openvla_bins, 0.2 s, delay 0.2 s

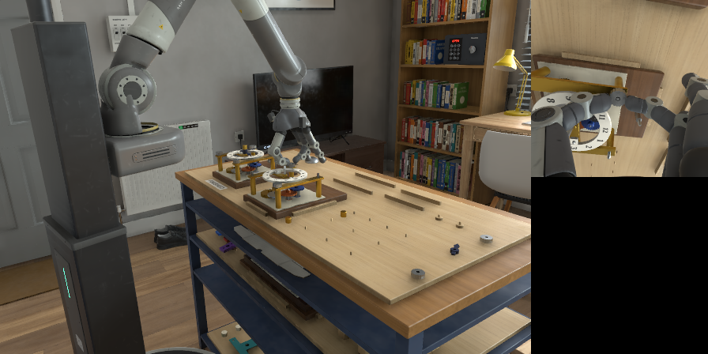R 83 -44 1317, 4 95 30, 81 -21 55, 17, tips 0 -23 159, 30 95 176, 0 17 160, -30 105 172. Base. Camera 461, -5 -95 -30

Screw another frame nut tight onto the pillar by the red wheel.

128 128 128 128 128 128 46 128 125 128 128 131 126 128 132 128 128 130 127 128 128 128
